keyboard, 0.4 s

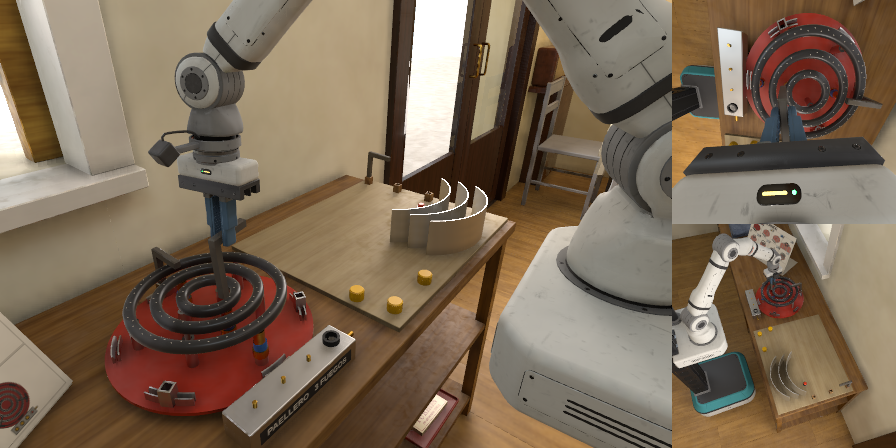R -171 311 565, -3 100 -7, -90 1 44, 12. Base. Camera 535, 0 46 89, 100 0 0

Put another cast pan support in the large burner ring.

> a49 s82 k1 q12 x12
